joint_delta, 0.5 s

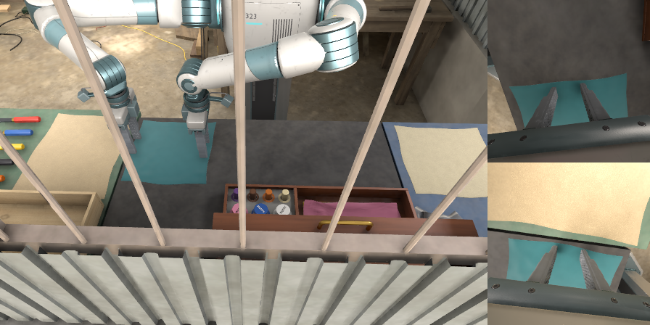R joints 119 75 -121 127 -87 83 -40, 442 -416 21, 0 0 -100, -100 1 0, 49. L joints 107 -11 -106 93 -73 71 9, 452 -196 21, 0 1 -100, 100 0 0, 50. Torso joints 554. Base. Camera 1144 -45 784, -64 -3 -77, -3 100 -1

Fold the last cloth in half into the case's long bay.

R499497500501500498504500 L500503500503499499500500 B500500500
